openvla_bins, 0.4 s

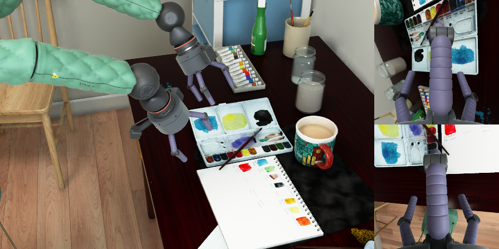R 7 36 1251, 42 52 74, 65 39 -65, 100. L 76 -75 1382, 49 82 29, -82 55 -17, 100. Camera 895, -2 -80 -60

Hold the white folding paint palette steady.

done
